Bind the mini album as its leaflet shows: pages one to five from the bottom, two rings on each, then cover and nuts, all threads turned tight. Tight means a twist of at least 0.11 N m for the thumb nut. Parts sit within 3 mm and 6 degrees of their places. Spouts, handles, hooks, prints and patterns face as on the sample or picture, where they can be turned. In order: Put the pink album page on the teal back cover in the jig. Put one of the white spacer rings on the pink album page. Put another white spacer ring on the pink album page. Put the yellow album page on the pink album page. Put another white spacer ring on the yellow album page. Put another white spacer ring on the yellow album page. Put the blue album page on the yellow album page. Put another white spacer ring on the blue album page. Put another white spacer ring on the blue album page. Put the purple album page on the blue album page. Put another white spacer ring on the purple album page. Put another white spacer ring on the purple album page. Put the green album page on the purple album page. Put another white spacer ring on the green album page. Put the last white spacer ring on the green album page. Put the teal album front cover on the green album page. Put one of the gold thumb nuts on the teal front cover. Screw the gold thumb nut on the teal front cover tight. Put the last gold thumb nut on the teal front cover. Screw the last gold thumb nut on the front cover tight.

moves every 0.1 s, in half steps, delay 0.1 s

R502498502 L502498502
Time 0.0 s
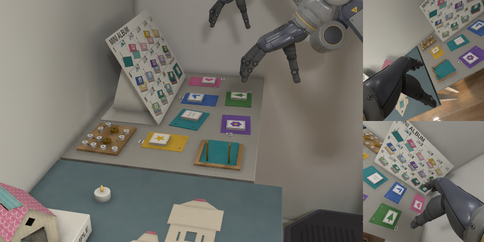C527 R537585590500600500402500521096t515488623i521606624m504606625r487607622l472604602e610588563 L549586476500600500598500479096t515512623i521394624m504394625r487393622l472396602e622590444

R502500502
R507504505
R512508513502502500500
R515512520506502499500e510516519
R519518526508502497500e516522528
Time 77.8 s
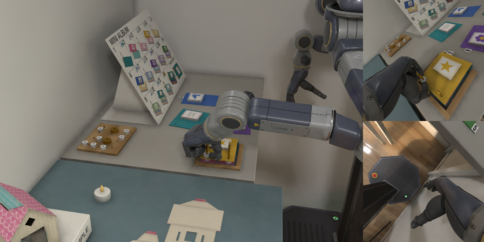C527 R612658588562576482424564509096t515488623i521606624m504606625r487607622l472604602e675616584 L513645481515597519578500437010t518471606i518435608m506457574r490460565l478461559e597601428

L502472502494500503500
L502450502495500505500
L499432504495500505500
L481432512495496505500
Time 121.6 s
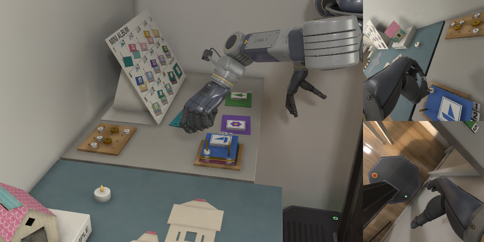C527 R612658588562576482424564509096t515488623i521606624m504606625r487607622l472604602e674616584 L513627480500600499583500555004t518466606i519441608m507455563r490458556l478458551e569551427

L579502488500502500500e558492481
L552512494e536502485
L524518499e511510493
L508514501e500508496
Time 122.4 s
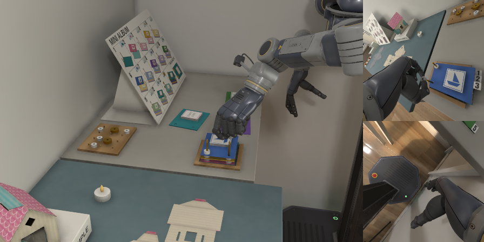C527 R612658588562576482424564509096t515488623i521606624m504606625r487607622l472604602e675616584 L528630477500600500584500554004t518466606i519441608m507455563r490458556l478458551e577552424

L500514500i501507496r500499500
L500516500
L500512500
L500508500
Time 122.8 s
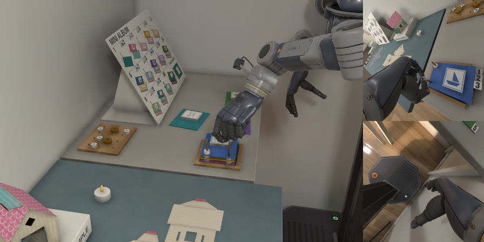C527 R612658588562576482424564509096t515488623i521606624m504606625r487607622l472604602e675616584 L528633477500600500584500554004t518466606i519441608m507455563r490457556l478458551e576554423

L502506502
L502504502
hold
hold
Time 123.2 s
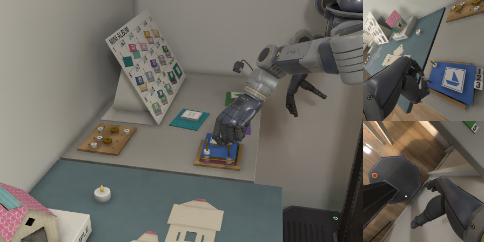C527 R612658588562576482424564509096t515488623i521606624m504606625r487607622l472604602e675616584 L528634477500600500584500554004t518466606i519441608m507455563r490457556l478458551e576555423

hold
L502510502
L502524502
L500534500e490522499
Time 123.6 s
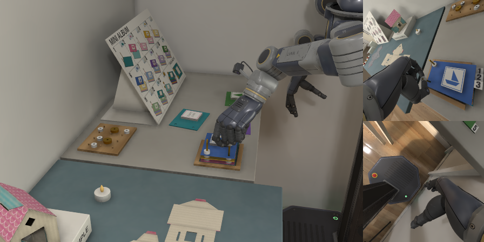C527 R612658588562576482424564509096t515488623i521606624m504606625r487607622l472604602e675616584 L528637477500600500584500554004t518466606i519441608m507455563r490457556l478458551e575558423

L500536500e490522499
L502528502t500496499e490520501
L502516502t501497499i501505497
L502508502t500499500i500502499
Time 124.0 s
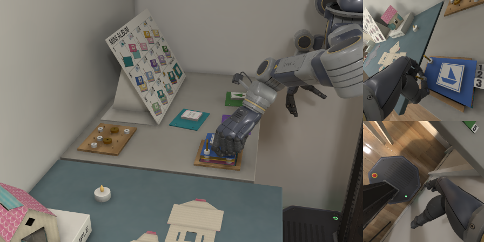C527 R612658588562576482424564509096t515488623i521606624m504606625r487607622l472604602e675616584 L528643477500600500584500554004t518467606i519441608m507455563r490457556l478458551e573562424

Lt500501500i500499500
Lt500502500i500498500
L500498500t500504501i500496500
Lt500504500i500496500
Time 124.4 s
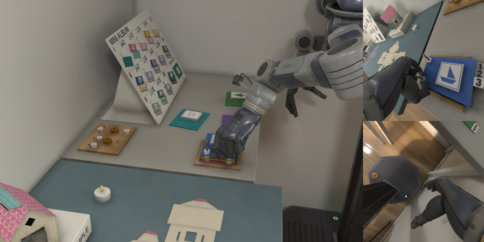C527 R612658588562576482424564509096t515488623i521606624m504606625r487607622l472604602e675616584 L528643477500600500584500554007t518469606i519439608m507455563r490457556l478458551e573562424

Li499496500m500500501r500501501l500500501
Lt499501499m500501505r500502503l500501504
Lm500501506r500501503l501503504
Lm500500506r500502506l500501504
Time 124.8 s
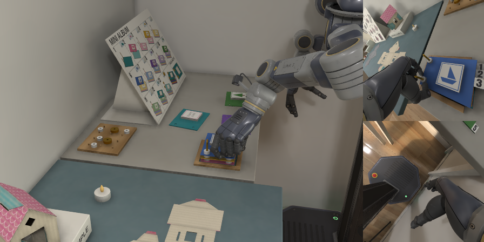C527 R612658588562576482424564509096t515488623i521606624m504606625r487607622l472604602e675616584 L528643477500600500584500554011t518472606i518435608m507456567r490458559l478460554e573562424

Lm499500506r500500504
Lm499500505r500500504l500500502
Lr500500502
L502496502m500500502r500500502l501500502
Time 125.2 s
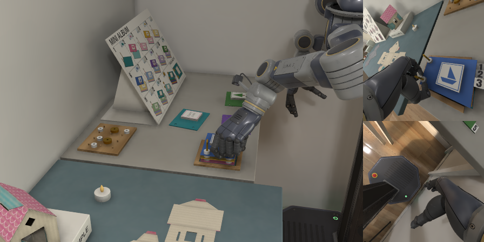C527 R612658588562576482424564509096t515488623i521606624m504606625r487607622l472604602e675616584 L528643477500600500584500554011t517471606i518435608m506456573r490459563l478460556e573562424

L502484502r500500502
L500468502r500500502l500500502
L500444502
L500428504500504500500t500504501i500496500r500501501e522438501
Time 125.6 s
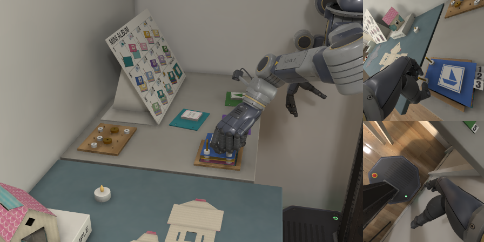C527 R612658588562576482424564509096t515488623i521606624m504606625r487607622l472604602e675616584 L527636477500600500584500554011t517471606i518435608m506456574r490459566l478460559e575557423

L488440516500516500500t499512502i498487499l501500501
L475464529500528500500t498515506i498484505
L466484536500534500500t497513506
L463496539500538500500t498507504i499494505
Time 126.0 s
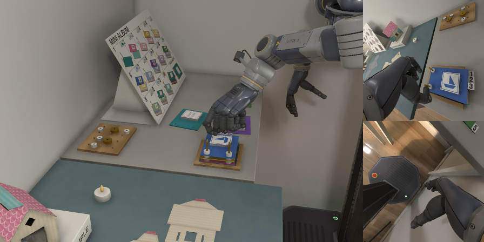C527 R612658588562576482424564509096t515488623i521606624m504606625r487607622l472604602e675616584 L523627482500600499592500538033t516486611i516419612m506456574r490460566l479460559e576549425

L463500539500538500500
L465498541502538500500e483492508
L467498540502538500500e483490510
L466498538500538502500e484512504
